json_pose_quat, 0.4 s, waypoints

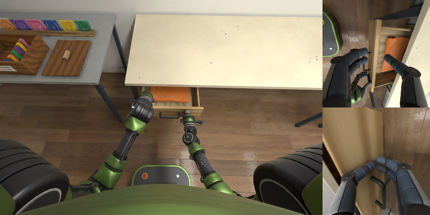R 489 -158 707, 63 -1 -78, -78 2 -63, 1, tips 0 -9 145, 12 9 147, -12 10 147. L 488 72 863, 31 -1 -95, 95 -3 31, 37, tips 0 27 145, 12 -27 147, -12 -26 147. Base. Head 0 63. Camera 94 0 1602, 45 0 -89, 0 -100 0
{"right": {"position": [0.489, -0.158, 0.707], "rotation": [0.235, -0.658, 0.675, -0.238], "gripper": 0.001, "thumb": [0.000, -0.009, 0.145], "index": [0.012, 0.009, 0.147], "middle": [-0.012, 0.010, 0.147]}, "left": {"position": [0.488, 0.072, 0.863], "rotation": [0.113, 0.708, 0.688, 0.110], "gripper": 0.037, "thumb": [0.000, 0.027, 0.145], "index": [0.012, -0.027, 0.147], "middle": [-0.012, -0.026, 0.147]}, "base": [0.000, 0.000, 0.000], "head": [0.001, 1.100]}

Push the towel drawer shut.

{"right": {"position": [0.563, -0.160, 0.708], "rotation": [0.243, -0.655, 0.671, -0.249], "gripper": 0.006, "thumb": [0.000, -0.013, 0.147]}, "left": {"position": [0.488, 0.072, 0.862], "rotation": [0.109, 0.709, 0.689, 0.103], "thumb": [0.000, 0.027, 0.146], "index": [0.012, -0.026, 0.146]}, "base": [0.001, 0.000, 0.001], "head": [0.006, 1.100]}
